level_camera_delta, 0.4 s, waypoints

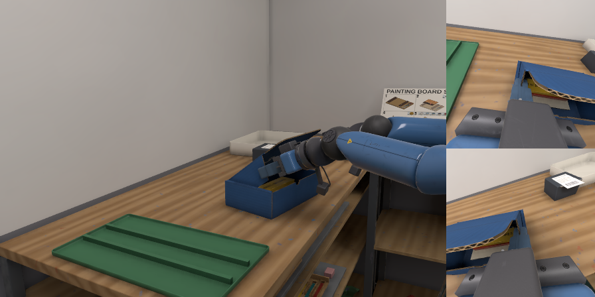R 250 272 1108, -66 44 61, 68 1 73, 2. L 101 272 942, -67 44 60, 67 0 75, 2. Base. Camera 394, -1 21 98, 100 3 0

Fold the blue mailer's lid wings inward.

R504516497509499508499 L502515497508502509498 B500500500
